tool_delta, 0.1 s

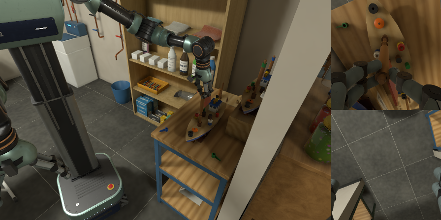R -323 434 253, 0 100 0, 84 0 54, 126, tips 0 -75 146, 12 74 147, -12 74 147. L 178 506 770, 12 99 7, -50 0 87, 8, tips 0 11 145, 12 -14 146, -12 -14 146. Base. Camera 785, 0 62 79, 100 0 0

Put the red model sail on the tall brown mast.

R500500500500500500500i500500500m500500500 L503500525500500500492t500489496i500507497m500511495 B500500500
